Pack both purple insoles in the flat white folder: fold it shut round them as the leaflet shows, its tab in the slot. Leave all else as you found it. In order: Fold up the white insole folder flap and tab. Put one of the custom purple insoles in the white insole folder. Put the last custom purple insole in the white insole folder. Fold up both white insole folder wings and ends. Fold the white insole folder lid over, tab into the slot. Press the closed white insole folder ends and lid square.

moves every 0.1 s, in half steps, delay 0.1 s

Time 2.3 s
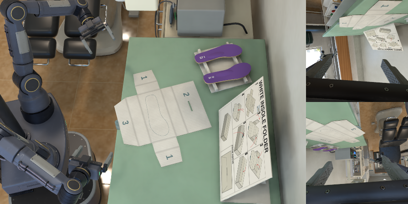C557 R432851428523545586403501525110e355807419 L428858561549522416587481545110e339811574

R498502499
hold
hold
hold
hold
B506496495
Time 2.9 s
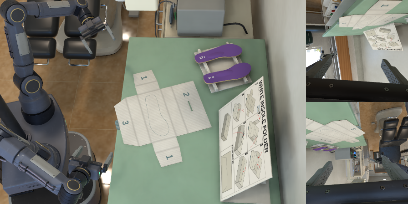C557 R432852428523545586403501525110e355808419 L428858561549522416587481545110e338813574

B516490486
B529481475
B539474466
B546469460
L501500498 B550466455
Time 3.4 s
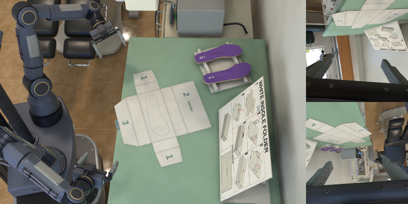C557 R440851417529545584405501531110e363808414 L444858551544522413590481540110e356813569

R501500498 B550465455
B548467456
B542472462
B532479471
B521486481
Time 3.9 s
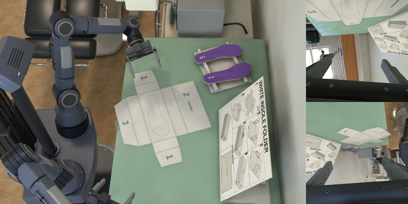C557 R456852389541545579411501545110e378808398 L481859521529523407595481525110e396813552

B509494492
hold
hold
hold
hold
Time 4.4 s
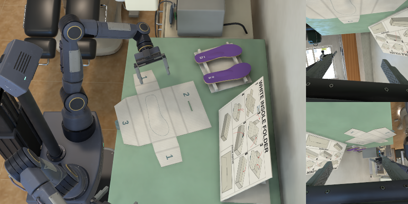C557 R458851383544545578413501549110e381808395 L487858514526522406596481522110e404813548

hold
hold
R505520516496488501493 L504506501506504489493
R511546537491472503480 L512514502514508477480
R516574560484454503500 L523522501523514461500
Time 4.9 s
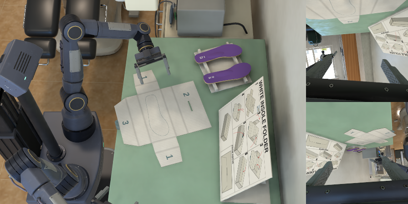C557 R459853384542546578411502546110e382808394 L488859514526523406595478521110e404813548

R513588574480440502466 L528528503531518451466
R506592582477432499500 L530530504532520448500
R500588582479430495480 L530532504532522448472
R492576580481428487500 L530530504533524446500
R487562576484426484486 L532528506532526448487
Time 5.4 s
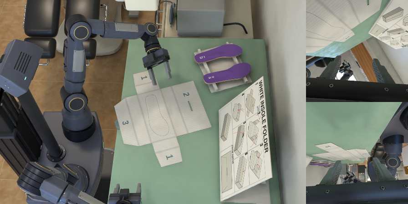C557 R461875403498560580400505494063e394812383 L495866515523536410579439496062e411815550

R484534573486424480500 L532528506530526447500
R485512571489424477487 L536530506530528447486
R483496568494424473500 L534528505530530447500
R484494566498422470486 L534526505532530449487
R483496568501420466500 L536526506532532448500
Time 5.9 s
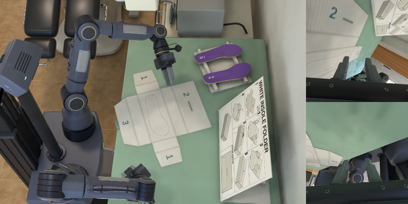C557 R458883422463572558429518432036e406815380 L504874516522550416538416460035e419818551

R483498568505420466487 L538526506532534448487
R485500571510422465500 L537524508530536449500
R488504574513422462492 L538520506531536451492
R488506578518422460500e533508509 L538516506531536451500
R486508580522422461500 L539512505531536451500
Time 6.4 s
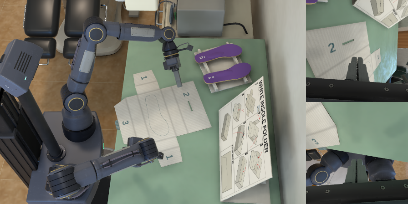C557 R454883441455584531500535406000e415816383 L515881518523562425483427434000e426822552

R484512585525424458500 L540512505531538451500
R481514593529424457500 L541514503531540451500
R480514597534426456500 L540516505532542454500
R475516599536428457500 L541518503532542456500
R468518601540428456500 L541518503532542454500
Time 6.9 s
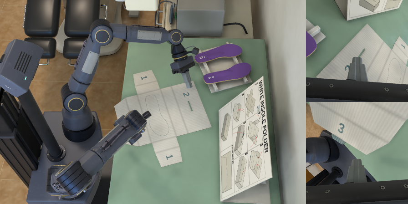C557 R451887464470592525571539442000e423817387 L525885520527571435434465434000e433826552

R461516603544432458500 L541518503532542456500
R455516601546434456500 L542520501533542458500
R451516595548438459500e540520505 L541520503532540460500
R455512578542450468500 L534516501528534467500
R465508554533466477500 L523512499521526475500
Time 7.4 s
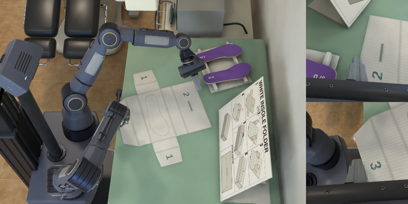C557 R440891490484587546599513509000e431820390 L537891521533577445408512462000e440831552

R478504527519484487500 L513504500511514487500
L502500501504504495500
hold
R501498498500500500500
hold
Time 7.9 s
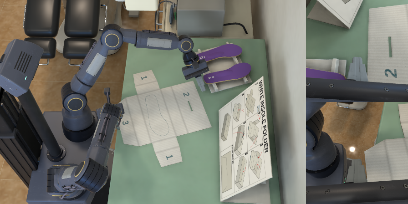C557 R435893498485581557597500526000e435822390 L540892521535578449407526475000e442832552

hold
hold
hold
R499500497
L497498497
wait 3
R501512498 L496510499499500502500
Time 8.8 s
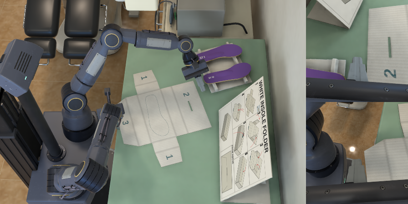C557 R435893498485581557597500526000e435822390 L540892521535578449407526475000e442832551

R503524499 L492524497498500506500
R504532499 L491532497497500508500
R504530499 L491528497498500506500
R502518501 L492516497
hold
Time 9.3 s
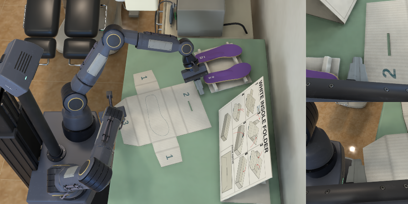C557 R437899498484581557596500526000e438824392 L539899520532579448406521474000e444834552

hold
hold
R503498499 L492502497
R506498500 L489502496
R510498501 L485500495
R508496503 L485500495
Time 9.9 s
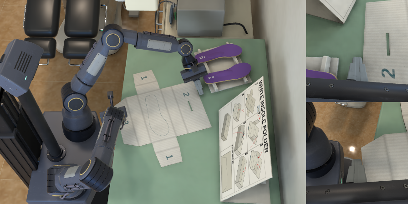C557 R438899498485581557597500526000e439824392 L538898520532579448406522474000e443833553

R504492501501500498500 L489492496
R502488501501500496500 L493486496499500504500
R503484499502502494500 L493478496
R504482499503502492500 L493476496499502504500
R504480501504500489500 L491466495499502504500
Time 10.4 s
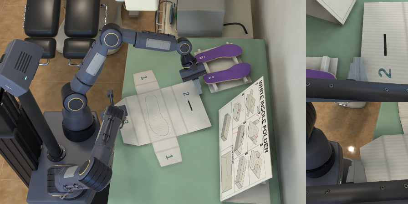C557 R438897498486581557596498526000e438824392 L537896520532579448406520474000e441832552

R504476501503500484500 L490454492498502506500
R504474499504502480500 L488446492499502508500
R504476499506502481500 L486444491499502508500
R504482499506502481500 L485444487497502508500
R508484501504504480500 L483446482497504508500
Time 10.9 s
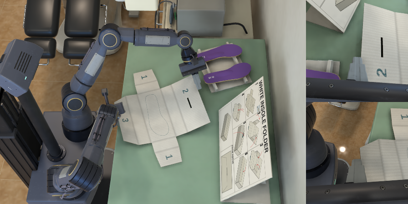C557 R439892498497580560595484525000e431820390 L535884519527580446405515475000e441830550

R515478501503506484500 L484454478498506506500
R523470501504506489500 L486460474498506506500
R531462502503508491500 L491470472499508504500
R537458504502508494500 L496478467499510502500
R543458504501510496500 L498486468499510502500
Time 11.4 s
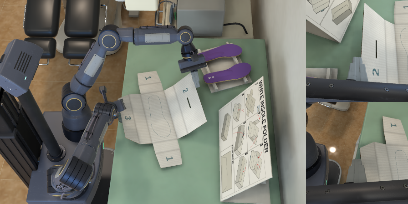C557 R444885499509578562594473520000e424816390 L532874513521580444403511479000e441829547

R544466502501510498500 L501494466499510502500
R522490499501508498500 L514512471499508502500
R497516497501508498500 L529532478500506500500
R485532495 L535544484500506500500
R483536494500506500500 L534546488500506500500
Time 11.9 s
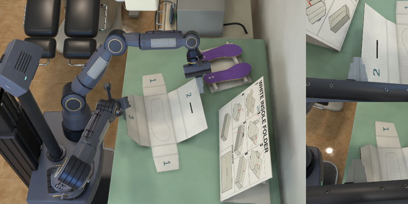C557 R449882499514578561595473513000e422816390 L537877506517580443402511486000e448833544

R483540494 L531552489
R484536497 L525550494500502500500
R488522498 L513532498
R494508498
hold
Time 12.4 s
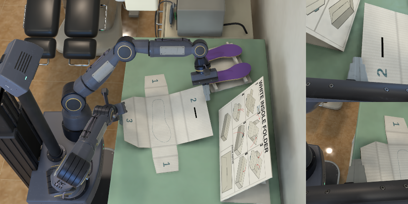C557 R446890499515578561596473511000e421815392 L544888505515580442401511488000e456841542

L498498499
R496500501 L500492500500500500512
R487500506499500496500 L503462503
R479500512 L500436506500502500532
R483500513501500496500 L464450513501506503500
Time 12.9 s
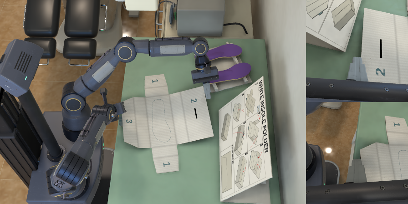C557 R444891499516578561595471512000e421814393 L544883505515580442401511488003e457841541

R492504512501502496500 L423488516501508504540
R494506511 L398506521500508506528
R494504511501500496500 L394508521500510506534
R499504510 L396510520500510506500
R497506509499500496500 L392510519500510506526
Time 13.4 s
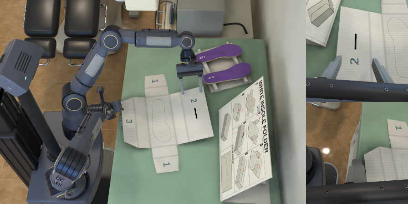C557 R442892503518577561594469511000e420813397 L523881510508581442400506496073e443830548

R497506509 L394512519500510506500
R494506511501500496500 L394512519500512506521
R499504510 L402514516500510506500
R500504506501500498500 L406518511500508506503
R501500503 L422526501
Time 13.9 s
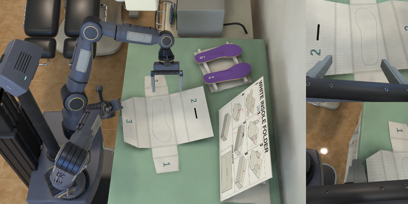C557 R442894506520576562594466511000e420812401 L497884515499581441400502504110e423820552

R502500501 L435534493501504503500
R504500501 L444538485
R506500500 L451536483
L468520489500500500500
L487506496
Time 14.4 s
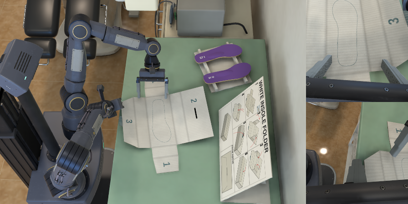C557 R443894506521576561593466511000e421812402 L481893512497581441400500506110e412816551

hold
hold
R502506501 L501512498
R508510501 L499524497
R510506501 L498526499
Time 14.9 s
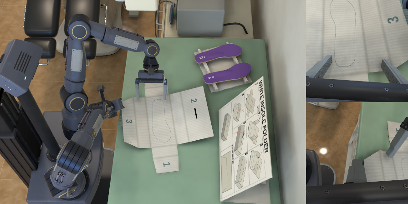C557 R444895506521576561594466511000e421812402 L481895512496581441400500506110e411816551

R513494500501500498500 L498520499
R520474503 L498514499
R533460503
R544456502
R553464499
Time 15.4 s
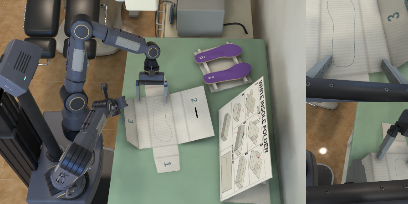C557 R449890507520576562593466511000e423813401 L481898512496581441400499506110e413817552

R558478496
R561490493
R560506497
R552520501 L497502503
R540526501 L494490517
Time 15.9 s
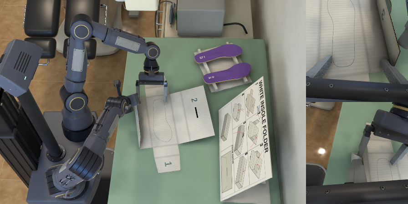C557 R463887507520576562593466511000e431817399 L481898512497581441400500506110e413817552

R523526499 L490476535500502500479
R513524498 L480464546
R511522499 L473458550500500500460
R509522499 L466456545502500501460
R505516497 L466458537500500500464
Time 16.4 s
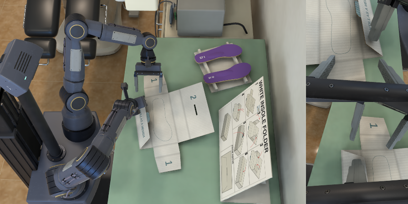C557 R469893507521576562593465511000e436820401 L477891522496581441400500506089e408815551

R484488497 L476472521500500500500
R460456493e472486484 L489488507
R441438493
R437442487 L497498495500500500494
R446454471498500506500 L487490475501496498500
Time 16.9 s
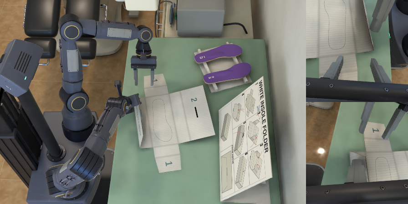C557 R461886506521576562593465510000e431818398 L473887526496581441400500506054e402813549

R466468451499500510500 L473482449501490496491
R485480432499500515500 L462474424502486494500
R495488420498500518500 L456468411500484494490
R498494417497500520500 L453466408500482494500
R499494422498500518500 L455470413500484494500
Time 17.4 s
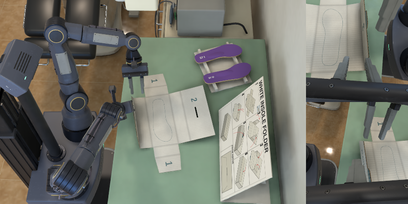C557 R455879491513579560597477510000e420816386 L465881510506581442400504495035e389810542

R498496451498498512500 L472482446499490496500
L488492479
hold
hold
hold
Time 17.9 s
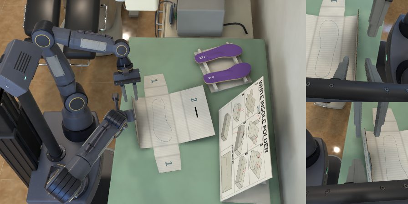C557 R455879483506580560598484511000e415817380 L460878500512581442401507489035e378810537

hold
hold
L500500500
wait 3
L501516490500498500495
L504532480501496498490
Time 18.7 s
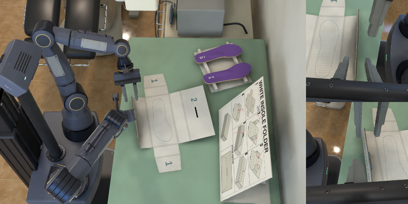C557 R455879483506580560598484511000e415817380 L461878500512581442401506489035e378810537

L504542474501496496500
R500498500501500498500 L504538474499496496469
R503500503501498496500 L501524484
R504502506502494494500
R504504506
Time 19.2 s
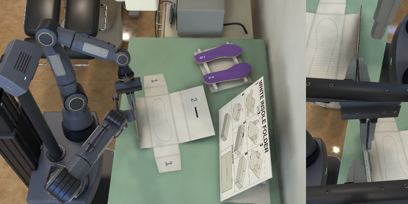C557 R455879483507580560598482512000e415817380 L462887495515580442401508486002e382810539

hold
R502500501
R503500499
R508500501
R516500501
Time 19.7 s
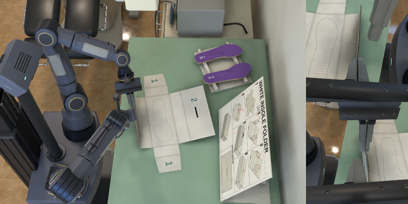C557 R456879484507579561597481514000e417818380 L462887495515580442401508486001e382810539

R520500503
R520502503
R520502503
R520504503
R522504503
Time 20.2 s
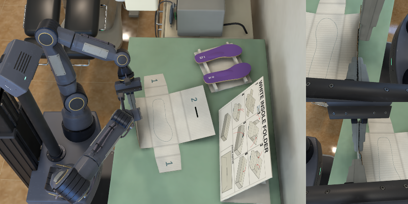C557 R461880484507579561597481514000e422819380 L462887495515580442401509486001e382810539

R522504503
R522502503
R518502502
R508508501
R499514497
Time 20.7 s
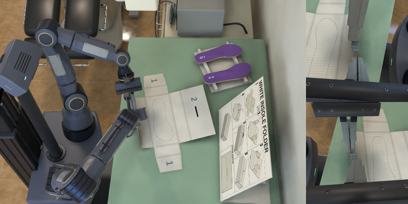C557 R467881485507579560597481514000e427821382 L462887495515580443401508485001e382810539

R491518497
R484516497
R486510497
R494504500 L500496500501500498519
R510494501
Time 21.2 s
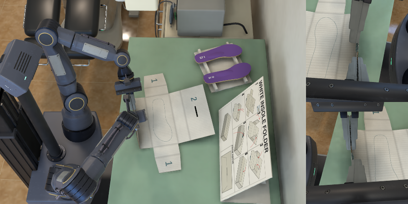C557 R466884485507579561597480513000e426821381 L462887495515580443401508486001e382810539

R522482503
R522468503 L499498502
R513462498 L497494503
R505464485e491500490 L494478511
R503472473e485500482 L491462520
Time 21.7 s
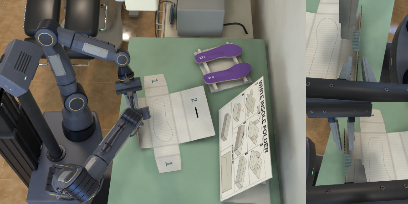C557 R470878485507579560597481514000e428822382 L462886495515580443401509486020e381810539

R503478465 L489454526
R503480467 L492458525
R501488479 L495474515
L496490505
hold
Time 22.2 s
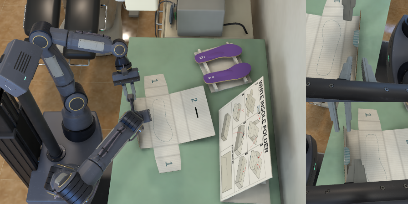C557 R471873478507579561597481514000e423821378 L460877501516581443401509486020e376810536

hold
R508506482496500494500 L530500510498486499505
R518512464491502490500 L563502521497470501511
R524516453489502490500 L577504528497462501500
R522514455489502490500 L577504528498462499516
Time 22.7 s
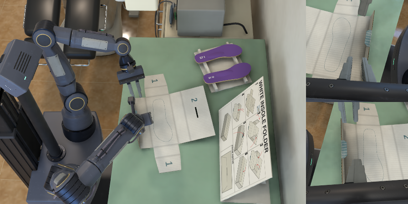C557 R474875473511581557596477514000e421821377 L469877504523580444404508473020e379810538

R522514455489502490500 L577504528498462499500
R522516455489502490500 L577502528496462499506
R524516453487502489500 L576502530497462497500
R524516455487500489500 L575502529499462497506
R522514455489500490500 L576502530498462499500
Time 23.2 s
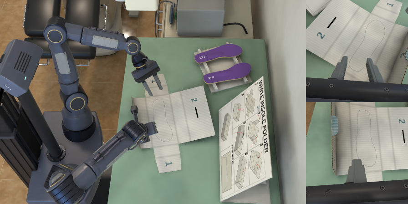C557 R480879462519585548594470515000e417819376 L489879511541578453419507442047e390810542

R522516453489502488500 L579504529498462499505
R522514455489502488500 L575504529498462499500
R524514455487502489500 L575502529496462499505
R524514455489502490500 L575502529496462499500
R522514455489502490500 L574504531498464499506
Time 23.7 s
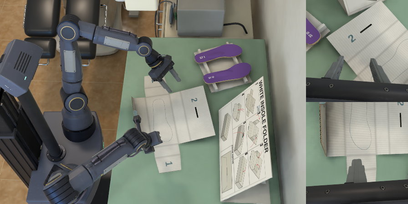C557 R487883450528588539591463518000e413818375 L510880519554578467443505418058e402812547

R522516453489502490500 L574502531499462497500
R524514455489502490500 L572502531499462497505
R524514455487502489500 L572502531498462499500
R522514455487502489500 L574504531498462499506
R522514455489500488500 L574504531498462499500
